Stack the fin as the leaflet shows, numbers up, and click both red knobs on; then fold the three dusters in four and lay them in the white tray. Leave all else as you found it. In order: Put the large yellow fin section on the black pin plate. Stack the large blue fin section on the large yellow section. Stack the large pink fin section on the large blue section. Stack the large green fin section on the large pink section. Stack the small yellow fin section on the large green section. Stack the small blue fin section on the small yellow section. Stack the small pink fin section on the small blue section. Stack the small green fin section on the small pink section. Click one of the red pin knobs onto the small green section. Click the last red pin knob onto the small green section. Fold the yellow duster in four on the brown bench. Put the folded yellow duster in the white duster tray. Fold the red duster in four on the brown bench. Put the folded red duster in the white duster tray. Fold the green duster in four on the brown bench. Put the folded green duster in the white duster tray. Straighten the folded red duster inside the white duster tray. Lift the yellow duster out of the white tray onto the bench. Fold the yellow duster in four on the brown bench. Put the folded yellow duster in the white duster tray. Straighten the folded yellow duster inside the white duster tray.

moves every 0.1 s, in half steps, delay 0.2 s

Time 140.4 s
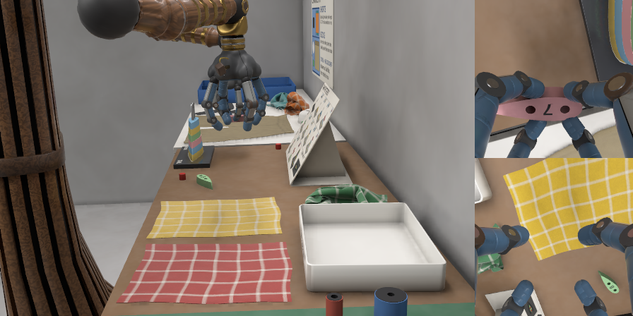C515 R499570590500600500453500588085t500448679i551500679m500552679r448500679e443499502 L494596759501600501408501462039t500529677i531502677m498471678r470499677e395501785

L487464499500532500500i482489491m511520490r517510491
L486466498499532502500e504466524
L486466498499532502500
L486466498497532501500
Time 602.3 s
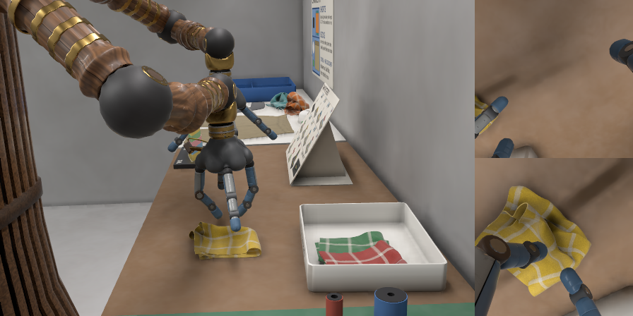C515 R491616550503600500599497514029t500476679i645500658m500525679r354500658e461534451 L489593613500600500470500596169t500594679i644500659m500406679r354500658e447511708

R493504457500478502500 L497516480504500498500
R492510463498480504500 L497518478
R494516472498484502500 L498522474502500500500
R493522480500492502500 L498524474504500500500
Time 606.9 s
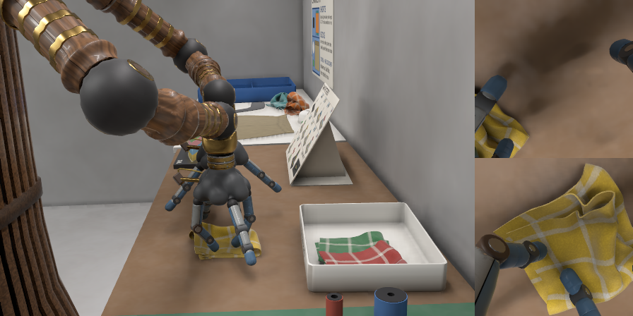C515 R489630536500600500592500538030t500475678i645500658m500525679r354500658e457531442 L488622581500600507470493595169t500594679i644500659m500406679r354500658e463533676

L498502500
Rt500497501 L498504500
L498506500
L498508498
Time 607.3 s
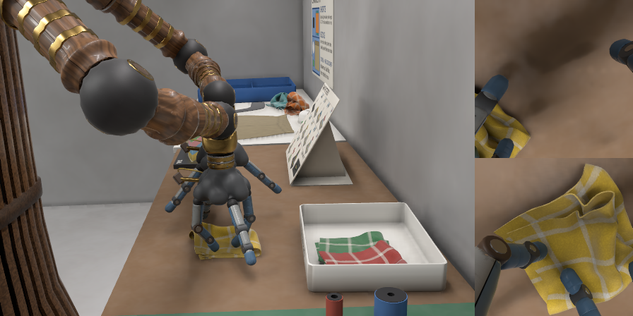C515 R489629536500600500592500538030t500476679i645500658m500525679r354500658e457531442 L488623581500600507470494595169t500594679i644500659m500406679r354500658e463534675

L498510498
L498508500
Rt500497501 L498508500e506498494
Rm501500500 L498508498
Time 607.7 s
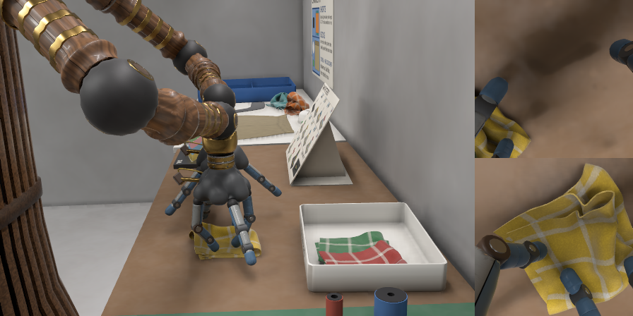C515 R489629536500600500592500538030t500475679i645500658m500525679r354500658e457531442 L488625580500600507470494595169t500594679i644500659m500406679r354500658e463535674

L498508498
L498508498
Rm500501500 L498508500
L498506500
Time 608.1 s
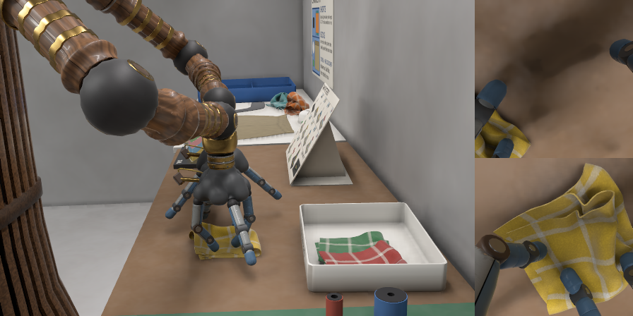C515 R489630536500600500592500538030t500475679i645500658m500525679r354500658e457531442 L488627580500600507470494595169t500594679i644500659m500406679r354500658e463535674

hold
hold
hold
Rt500497502
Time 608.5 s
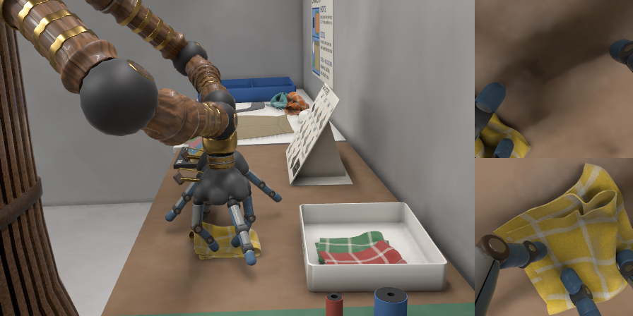C515 R489629536500600500592500538030t500475679i645500658m500525679r354500658e457531442 L488628580500600507470494595169t500594679i644500659m500406679r354500658e463535674

Rm500501501
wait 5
L498500502
Rt500497501
Rm499500500
hold
hold
Rm500501501 Lm500500499
hold
hold
L500500500
L500502500
Rm500501500 L498502502
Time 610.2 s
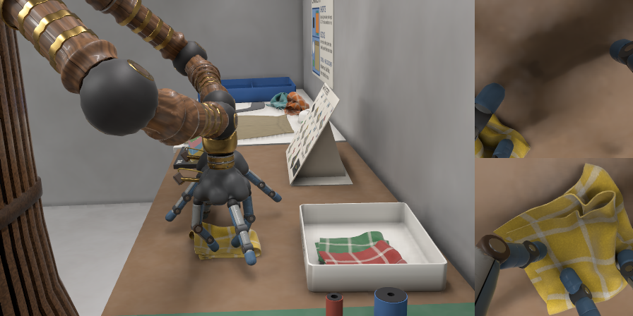C515 R489629536500600500592500538030t500475679i645500658m500524679r354500658e457531442 L488628580500600507470494595169t500594679i644500659m500405678r354500658e463535674

L498500504m500500501
L500500506
L499500508
L499500512
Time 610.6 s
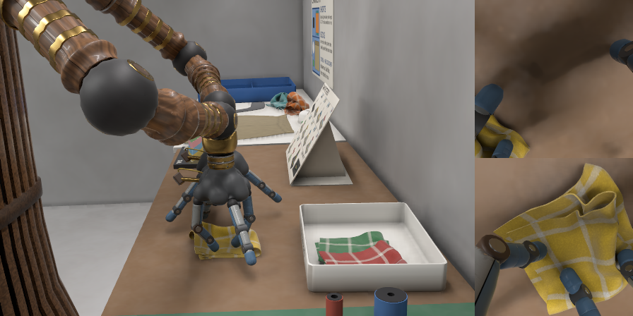C515 R489629536500600500592500538030t500475679i645500658m500524679r354500658e457531442 L488629581500600507470494595170t500594679i644500659m500404678r354500658e463535674

L499500512m499503501
L499500512
L499500512m499504501
L499500512
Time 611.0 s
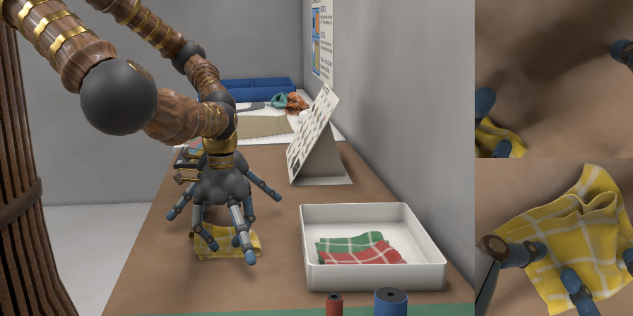C515 R489630536500600500592500538030t500475679i645500658m500525679r354500658e457531442 L488629583501600506470494595171t500594679i644500659m500403679r354500658e462535676

L499500512m499504500
L499500510
L499500510m499504500
L499500510
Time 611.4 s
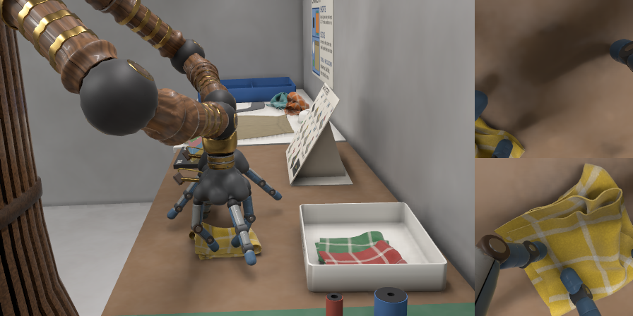C515 R489630536500600500592500538030t500475679i645500658m500525679r354500658e457531442 L489629585501600506470494595171t500594679i644500659m500404679r354500658e461534678

L497498508m500503501
L497498508
L500500506
Lm499504501
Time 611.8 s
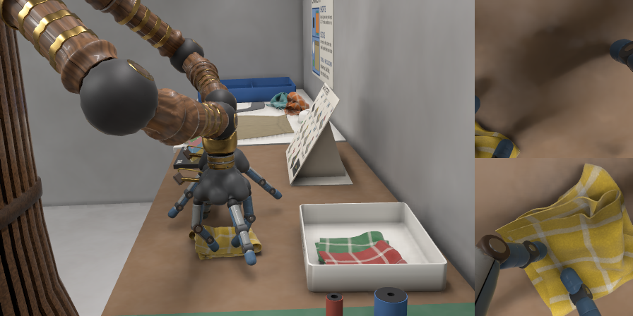C515 R489630536500600500592500538030t500475679i645500658m500525679r354500658e457531442 L489629587500600506470494595170t500594679i644500659m500405679r354500658e460533680

Rm499501501
hold
Rm499501500
hold
Lm499505501
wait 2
Rm499501501 L498498502
L498494504m498505501
L498490504
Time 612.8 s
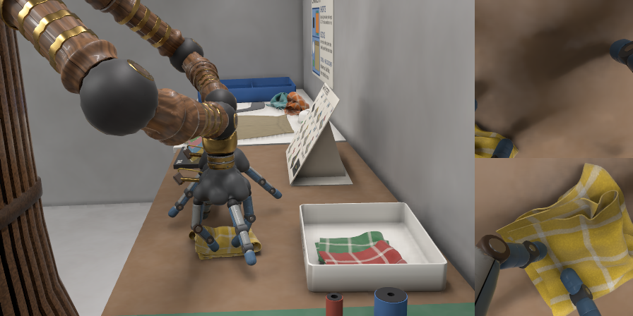C515 R489630536500600500592500538030t500475679i645500658m500525679r354500658e457531442 L489629588500600506470494595170t500594679i644500659m500405679r354500658e460533680

R498500500t500497502 L500486504m498504500
R498496500m499500500 L500480506m499504500
R498494500 L499476510
R498490498 L497472512m499502500
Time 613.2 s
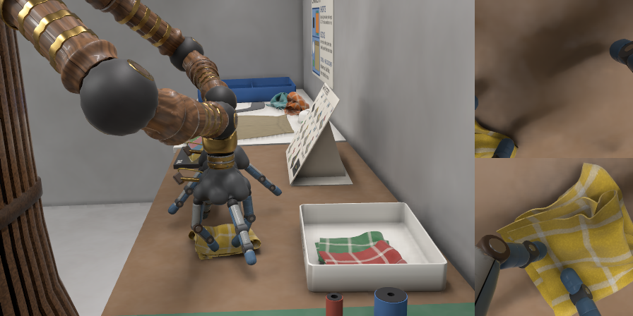C515 R489629536500600500592500538031t500475679i645500658m500525679r354500658e457531442 L489626589500600507470494595168t500594679i644500659m500407679r354500658e460532681

R498484500t500499500m501500500 L495468512t500498500i502500498m500504500
R498482500t500502499 L495466518t500492500m501507500
R498480500t500500499m501502500 L497466522t500488500m501512500
R498478500t500495499m500507500 L494466528t500490500m501512500
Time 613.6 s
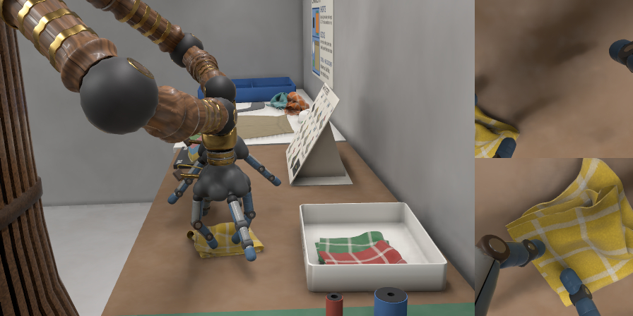C515 R489627536500600500592500538033t500473680i645500658m500525679r354500658e457530441 L489620592500600507470494595163t500593679i644500660m499410679r354500658e460529684

R500480500500502500500t500492499m500509500 L490468531498500500500t500493500m500512500
R502480502500504500500 L490470533t500495500m500512500
R502482502500504500500e508492503 L490470535t500495500m500512500
R504484504500506500500e510494505 L492470536498500502500t500493500m500512500
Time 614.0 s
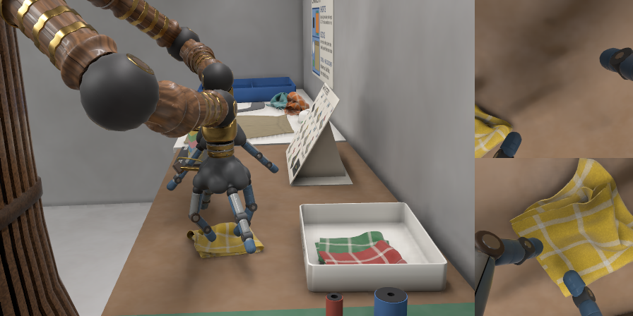C515 R489622536500600500593500537045t500468679i645500658m500532679r354500658e457529440 L488612598501600506470495595137t500581679i643500660m500425679r354500658e457525691

R508488505500510500500t500499500e506500506 L492472536t500492500m500505500
R510490507500512500500 L490472535t500491500m500505500
R512492507500512500500 L490470535498498500500t500489500m500504500
R514494507500514500500 L490472533t500489500e480470533
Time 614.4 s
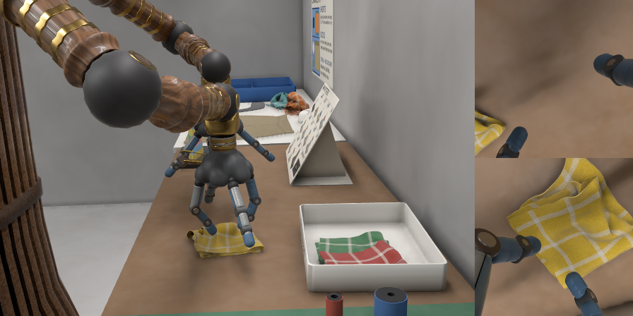C515 R491619537500600500595500531049t500465679i645500658m500534679r354500658e458528440 L486606606500600504470496595117t500572679i643500660m500436679r354500658e452520699

R515494509500516500500 L490472535t500494499i502500498m500511498r501500501e482470529
R517496509500518498500 L490470533498500502500i503500497m500501500r500500499
R517498509500518498500 L490472533t500498500i504500496
R515498509500518500500 L492474532
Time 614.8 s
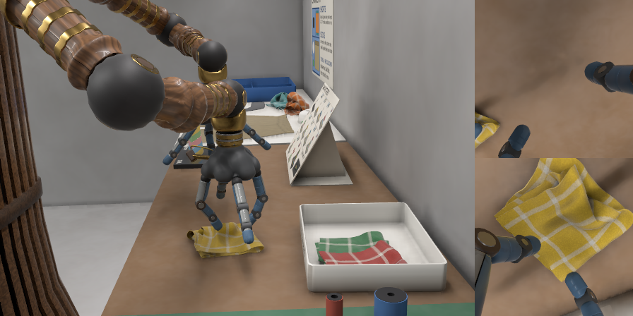C515 R495618540500600500598500520050t500465679i645500658m500534679r354500658e459529443 L484600614501600503470497595098t500561679i643500661m500444678r354500658e446514707

R513498509500516500500 L492478528500500500500r497500497
R514498507500514498500 L493480522r497500497
R512498505500512498500 L493482518498500500500r497500497
R508498503500510500500 L493486514
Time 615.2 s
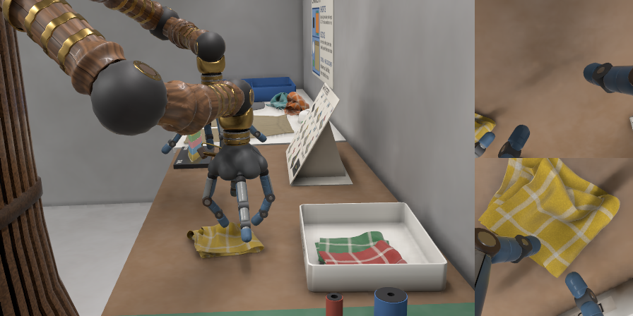C515 R499618542500600500600500507050t500465679i645500658m500534679r354500658e459532446 L483594621500600502469499595099t500559679i643500661m500440679r359500662e440508713

R506498502500508500500 L495490512r497500497
R504498502 L498492506r494500495
R500498500500502498500 L498494502
Lr492500493
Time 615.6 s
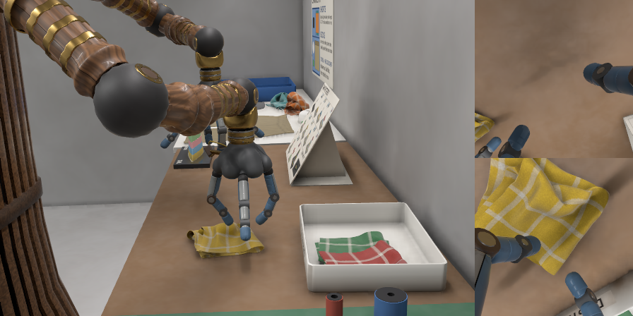C515 R501618543500600500600500500050t500465679i645500658m500534679r354500658e459533448 L482592625500600501469499595099t500559679i643500661m500440679r361500663e436506716

Lr497500497
hold
hold
hold
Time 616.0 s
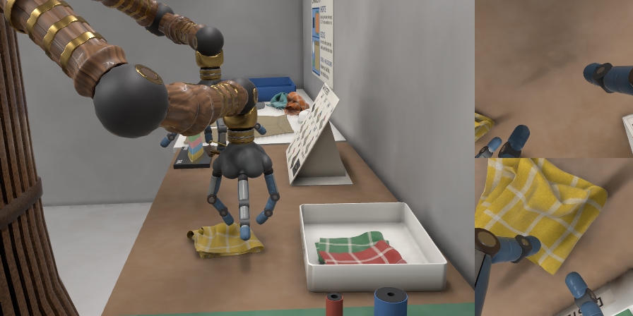C515 R501618543501600500600499499050t500465679i645500658m500534679r354500658e459533448 L482591625500600501469499595099t500559679i643500661m500440679r354500658e436505716

hold
L496498498
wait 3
R500500502502498500500t500502500m500499500
R498500504502496500500t500505498i499500502m500491497r502500502
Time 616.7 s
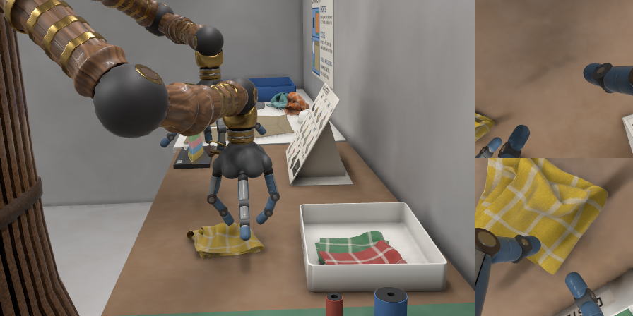C515 R501618543501600500600499499050t500465679i645500658m500534679r354500658e459533448 L482591625500600501469499595099t500559679i643500661m500440679r354500658e436505716

R495502508500492500500t500502500i501500500m500497500r499500500
R497502512500486500500t500503499i500500501m500495498r501500500
R497504518500482500500t500509496i496500504m500488494r503500503e521488517
R497506522500478500500t500499500i499500500m500499500r500500499
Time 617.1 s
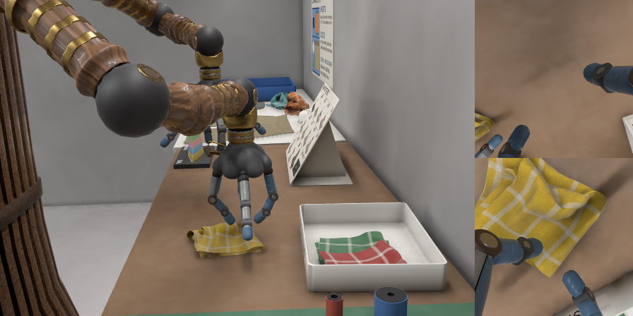C515 R501618545500600500600500504042t500468678i646500657m500530678r354500658e460533449 L482591625500600501469499595099t500559679i643500661m500440679r354500658e436505716

R497510522500478500500t500503499i498500501m500495498r499500499
R495512516502482500500t500496503i503500497m500508504r496500496
R495516510502488500500t500500501i501500499m500500501r499500499
R498520506500494500500t500497502i502500498m500506503r498500498 L498498496
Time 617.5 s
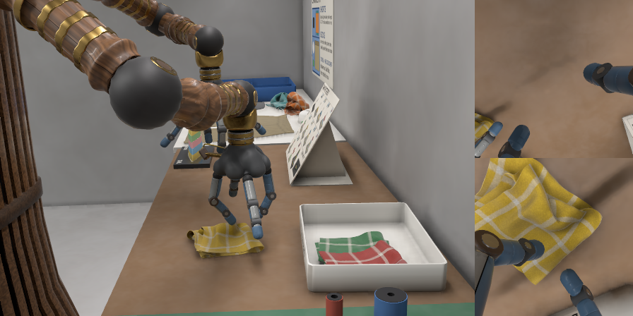C515 R500620550500600500598500520033t500472677i643500660m500524676r356500659e464531453 L482591625500600501469499595099t500559679i643500661m500440679r354500658e436505716

R498518502i501500499r499500499
R498514500
R498510498
R496506498
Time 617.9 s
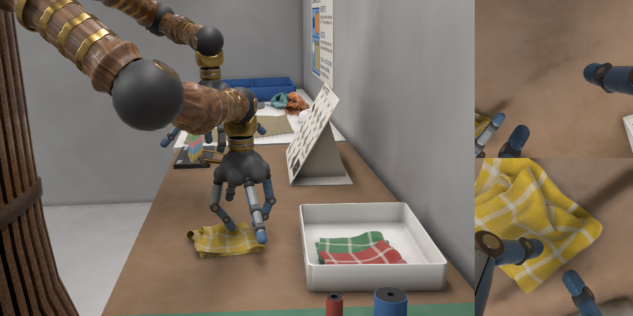C515 R500624551500600500597500524041t500469679i645500658m500529679r354500658e464532455 L482591625500600501469499595099t500559679i643500661m500440679r354500658e436505716

R496502500
R498502500
R500504498
R498506498
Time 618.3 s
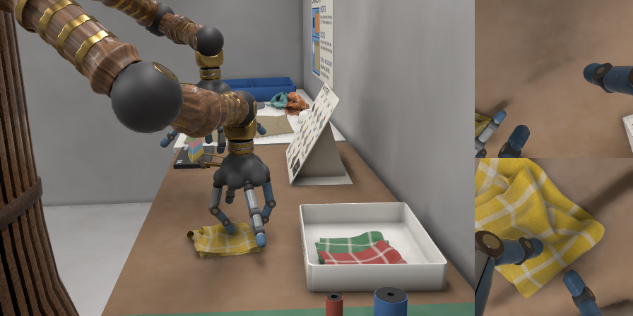C515 R500626551500600500597500524041t500469679i646500657m500530679r354500657e464533456 L482591625500600501469499595099t500559679i643500661m500440679r354500658e436505716

R498506498
R498508498
R498508498
R498508498
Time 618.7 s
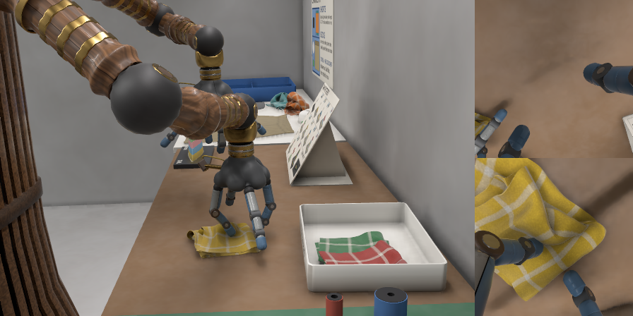C515 R500627551500600500597500524041t500469679i646500657m500530679r354500657e464534456 L482591625500600501469499595099t500559679i643500661m500440679r354500658e436505716

R498508498
R498506498
R498504500e506496502
R498502500
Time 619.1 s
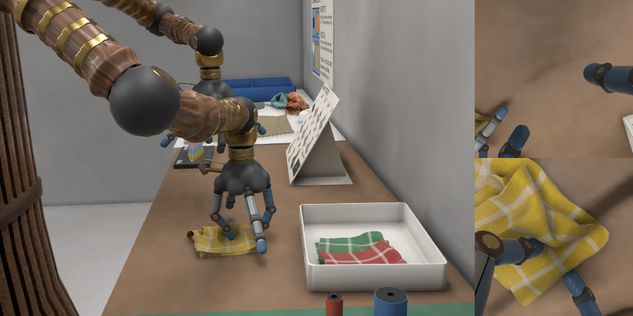C515 R500630551500600500597500524041t500469679i646500657m500530679r354500657e463535456 L482591625500600501469499595099t500559679i643500661m500440679r354500658e436505716

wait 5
R498502498
Rt500502500m500497500
Rt500505500m500495500
Rm500495500
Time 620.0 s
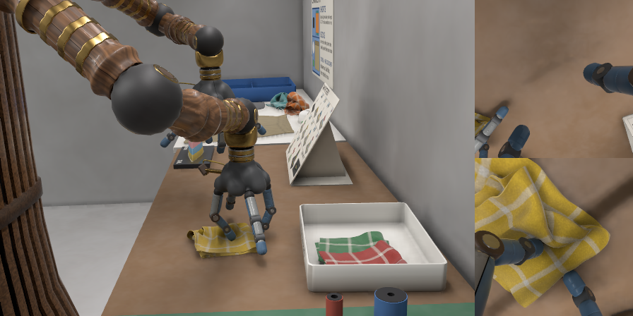C515 R500630551499600500597501524041t500469679i646500657m500530679r354500657e464534457 L482591625500600501469499595099t500559679i643500661m500440679r354500658e436505716

Rt500504501m500494500
Rt500504501m500494500
Rt500504500m500494499
Rt500506500m500493499
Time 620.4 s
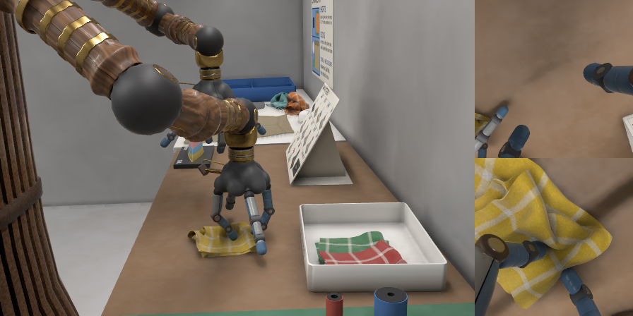C515 R500630551499600500597501524030t500475679i646500657m500525680r354500657e464534457 L482591625500600501469499595099t500559679i643500661m500440679r354500658e436505716

Rt500505500m500494500
Rt500505500m500495500
Rt500505500m500494500
Rt500505500m500494499
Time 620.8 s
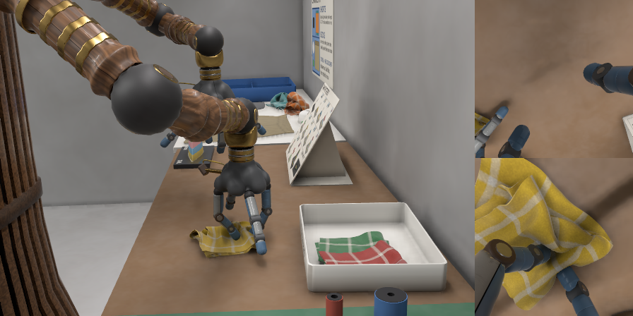C515 R500630551499600500597501524017t500482679i646500657m500518679r354500657e464534457 L482591625500600501469499595099t500559679i643500661m500440679r354500658e436505716

Rt500505500m500494499
Rt500499500m500493499
Rt500499500m500493499
Rt500506497i499500501m500491495r501500501
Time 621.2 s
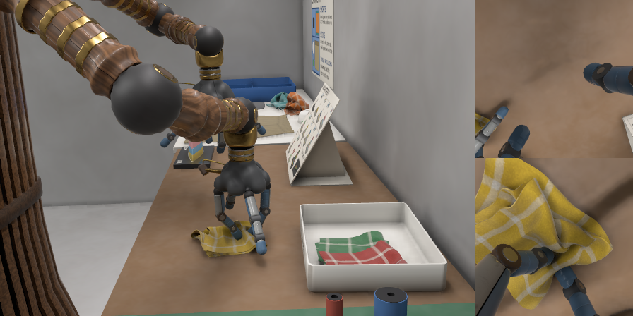C515 R500630551500600500597500524009t500486679i646500657m500514680r354500657e464534457 L482591625500600501469499595099t500559679i643500661m500440679r354500658e436505716

Rt500517492i496500503m500479486r505500504
Rt500525485i494500505m499468476r508500506
Rt500524484i492500506m499466474r508500506
Ri492500506r508500506
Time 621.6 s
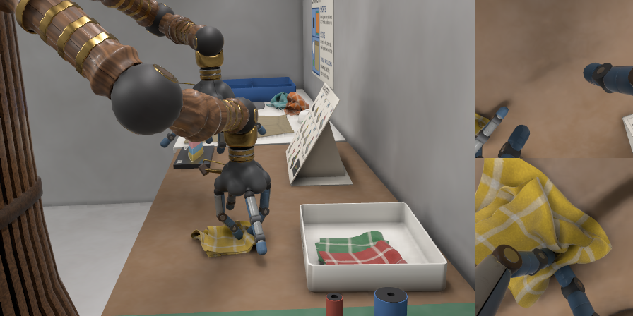C515 R500630551500600500597500524003t500488678i643500659m501511679r357500660e464534457 L482591625500600501469499595099t500559679i643500661m500440679r354500658e436505716

Ri492500506r508500506
Ri492500505r508500505
Ri492500505r508500505
Ri492500505r508500505
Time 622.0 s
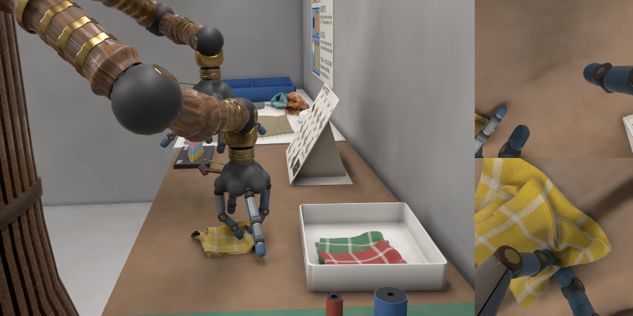C515 R500630551500600500597500524001t500489678i634500666m501510678r367500667e464534456 L482591625500600501469499595099t500559679i643500661m500440679r354500658e436505716

Ri494500504r507500504
Ri494500504r507500504
Ri493500504r507500504
Ri493500504r506500503
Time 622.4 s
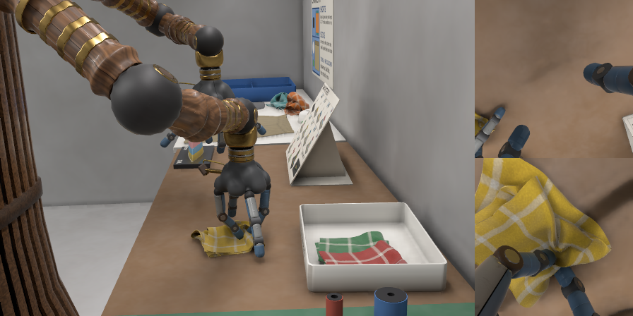C515 R500630551500600500597500524001t500489678i625500672m501510678r376500673e464534456 L482591625500600501469499595099t500559679i643500661m500440679r354500658e436505716

Ri493500504r506500503
hold
Rr502500501
hold
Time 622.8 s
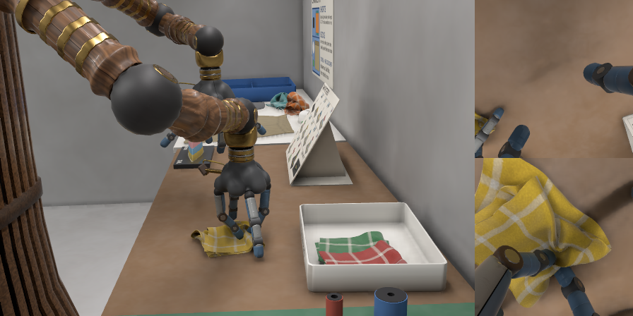C515 R500630551500600500597500524001t500489678i617500676m501510678r383500676e464534456 L482591625500600501469499595099t500559679i643500661m500440679r354500658e436505716

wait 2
R496498498
R496494498
R496490498
R496484498500498500500
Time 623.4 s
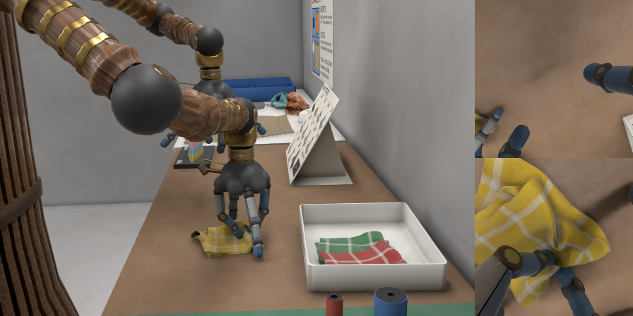C515 R500630551500600500597500524001t500489678i616500677m501510678r384500677e464534456 L482591625500600501469499595099t500559679i643500661m500440679r354500658e436505716

R496478498
R494474498
R494472498
R494470498500502500500
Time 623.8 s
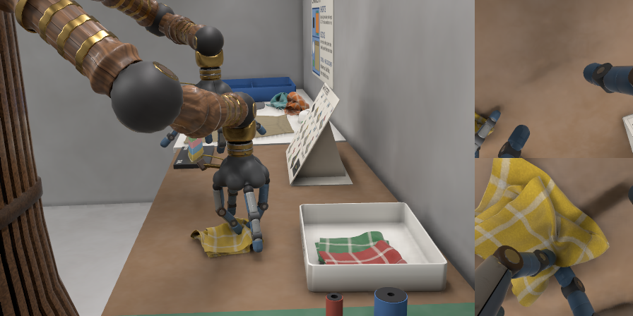C515 R500626551500600500597500525001t500489678i616500677m501510678r384500677e464533455 L482591625500600501469499595099t500559679i643500661m500440679r354500658e436505716

R494468496500504500500
R494466496
R494466498500504500500e508486495
R496468496e508486497
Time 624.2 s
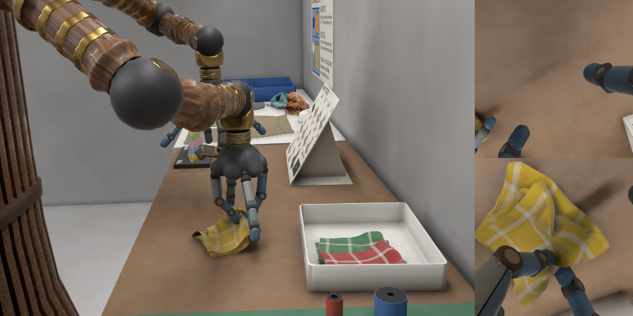C515 R499619550500600500597500523001t500489678i616500677m501510678r384500677e464532454 L482591625500600501469499595099t500559679i643500661m500440679r354500658e436505716

R496468496500504502500e506490496
R496468498500506502500e504492496
R496468498500506500500e504492496
R496466498500506500500e504490496
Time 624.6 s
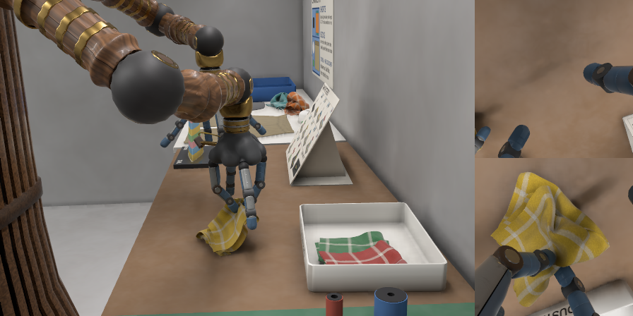C515 R498612550500600500598500520001t500489678i616500677m501510678r384500677e465529452 L482591625500600501469499595099t500559679i643500661m500440679r354500658e436505716

R496466496500506500500e504490496
R496468496500506500500
R496468496500506500500
R496468496500506500500
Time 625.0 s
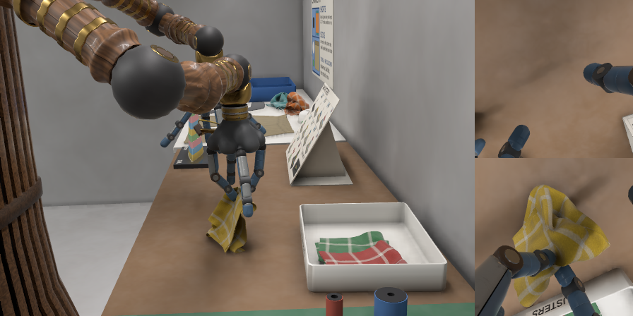C515 R498605550500600500599500516001t500489678i616500677m502510678r384500677e466527450 L482591625500600501469499595099t500559679i643500661m500440679r354500658e436505716

R500470496500506500500
R504472496500506500500m498467475
R506470496500506500500
R508472497500506500500
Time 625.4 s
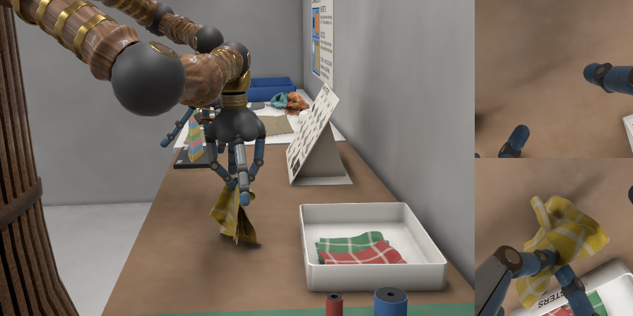C515 R498598549500600500599500511001t500489678i616500677m502510678r384500677e466526449 L482591625500600501469499595099t500559679i643500661m500440679r354500658e436505716

R512474495500506502500e512486503
R517474493500506500500e514482503
R518476493500506500500
R520476495500506500500
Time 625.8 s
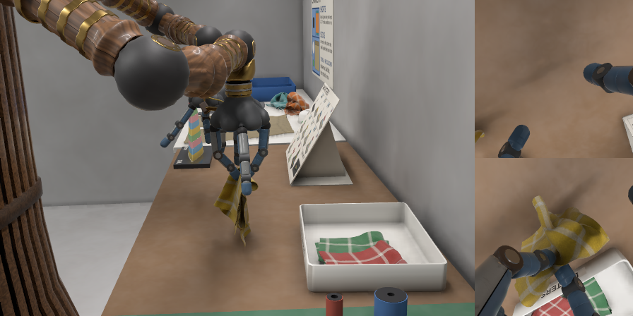C515 R501592549500600500600500506001t500489678i616500677m502510678r384500677e468523449 L482591625500600501469499595099t500559679i643500661m500440679r354500658e436505716

R520476495500506500500
R518478495500506500500
R518478495500506500500
R516480495500506500500
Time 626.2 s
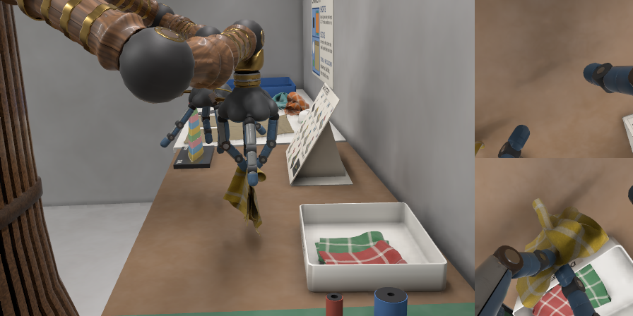C515 R506587548500600500600500501001t500489678i616500677m502510678r384500677e470521450 L482591625500600501469499595099t500559679i643500661m500440679r354500658e436505716

R512482495
R508486495500504498500
R506490496
R504494498500502500500
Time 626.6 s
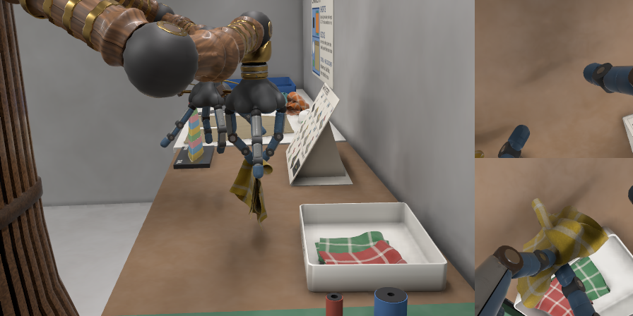C515 R509583547500600500600500498001t500489678i616500677m502510678r384500677e471519450 L482591625500600501469499595099t500559679i643500661m500440679r354500658e436505716

R502496498
hold
hold
hold
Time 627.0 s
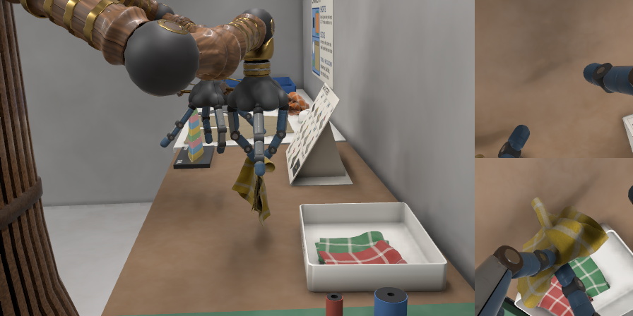C515 R511582547500600500600500496001t500489678i616500677m502510678r384500677e471518450 L482591625500600501469499595099t500559679i643500661m500440679r354500658e436505716

hold
hold
R498498498
hold
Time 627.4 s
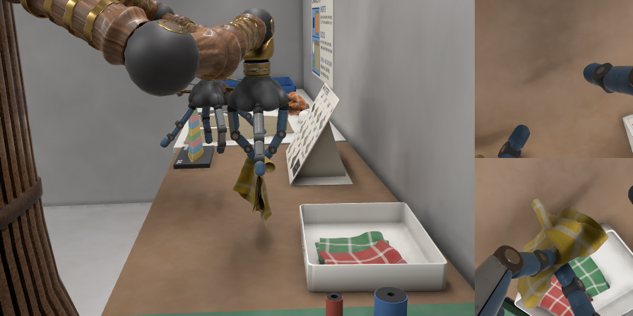C515 R511582547500600500600500496001t500489678i616500677m502510678r384500677e471518450 L482591625500600501469499595099t500559679i643500661m500440679r354500658e436505716

hold
hold
hold
hold
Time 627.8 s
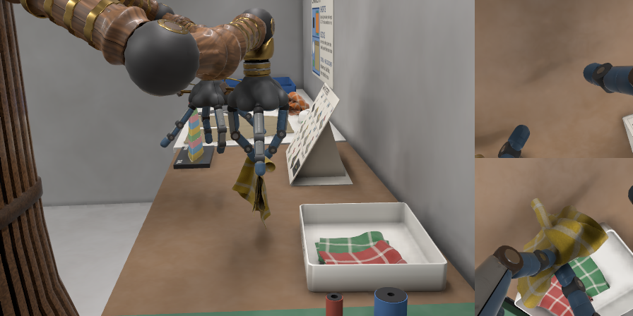C515 R511582547500600500600500496001t500489678i616500677m502510678r384500677e472518450 L482591625500600501469499595099t500559679i643500661m500440679r354500658e436505716

hold
hold
hold
hold
hold
